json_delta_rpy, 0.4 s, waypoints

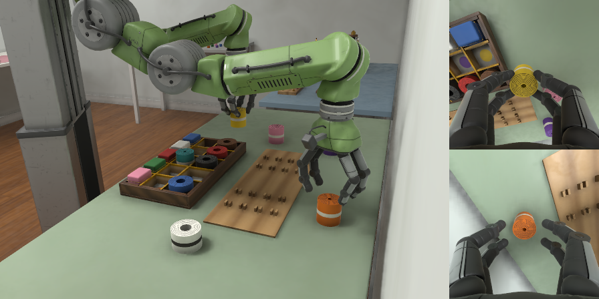R 498 -383 74, 0 1 -100, -60 80 0, 60, tips 19 -38 146, 18 38 147, -18 38 146, -18 -38 146. L 379 73 113, 1 1 -100, 75 66 1, 29, tips 19 22 146, 18 -23 146, -18 -22 146, -18 21 146. Base. Camera 230 -1030 439, 9 92 -38, 99 -11 -3

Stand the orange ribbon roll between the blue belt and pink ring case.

{"right": {"position": {"x": 0.4, "y": 0.2, "z": -0.1}, "grip": 0.48, "thumb": {"thumb_x": 0.0, "thumb_y": -0.2, "thumb_z": 0.0}, "index": {"index_x": 0.0, "index_y": 0.3, "index_z": 0.0}, "middle": {"middle_x": 0.0, "middle_y": 0.6, "middle_z": 0.0}, "ring": {"ring_x": 0.0, "ring_y": -0.3, "ring_z": 0.0}}, "left": {"position": {"x": -86.6, "y": -41.2, "z": -2.8}, "rotation": {"roll": -0.1, "pitch": 0.8, "yaw": 16.0}, "grip": 0.11, "thumb": {"thumb_x": -0.3, "thumb_y": -12.5, "thumb_z": -4.7}, "index": {"index_x": 0.0, "index_y": 18.7, "index_z": -6.9}, "middle": {"middle_x": 0.0, "middle_y": 19.6, "middle_z": -6.9}, "ring": {"ring_x": 0.0, "ring_y": -18.8, "ring_z": -6.9}}, "base": {"forward": 0.1, "left": 0.0, "turn_left": 0.0}}
